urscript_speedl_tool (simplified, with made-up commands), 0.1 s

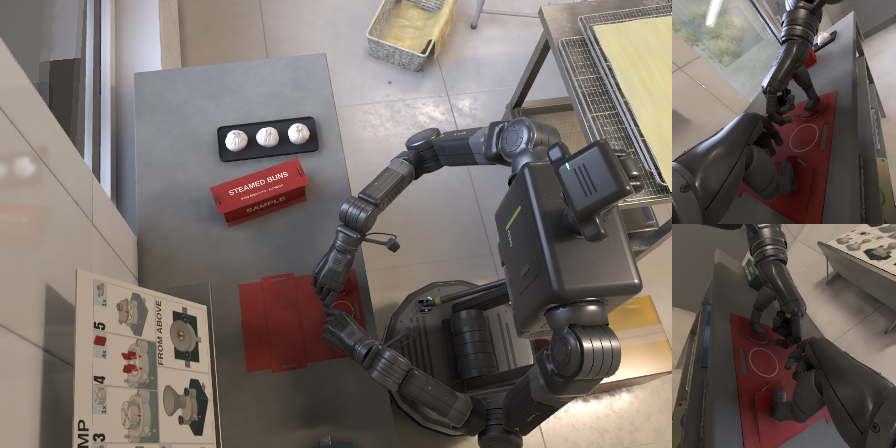R 27 1431 462, -14 95 -27, -41 -30 -86, 18, tips 18 23 105, 17 67 108, 6 43 75, -10 40 67, -21 39 60. L 43 1430 385, -21 95 23, 66 31 -68, 15, tips 17 -26 108, 17 -68 108, 6 -43 74, -10 -40 66, -21 -39 59. Base. Camera 1443, 2 91 42, 100 -3 0

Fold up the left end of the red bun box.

right: speedl(in_tool([0.005, 0.000, -0.003, 0.00, 0.00, 0.00]), a=5)
right: rq_move(195)
right: set_thumb([0.000, 0.000, 0.000])
right: set_index([0.000, 0.000, 0.000])
right: set_middle([0.000, 0.000, 0.000])
right: set_ring([0.000, 0.000, 0.000])
right: set_little([0.000, 0.000, 0.000])
left: speedl(in_tool([-0.001, 0.003, 0.004, 0.00, 0.00, 0.00]), a=5)
left: rq_move(215)
left: set_thumb([0.000, 0.000, 0.000])
left: set_index([0.000, 0.000, 0.000])
left: set_middle([0.000, 0.000, 0.000])
left: set_ring([0.000, 0.000, 0.000])
left: set_little([0.000, 0.000, 0.000])
set_base([0.000, 0.000, 0.00])
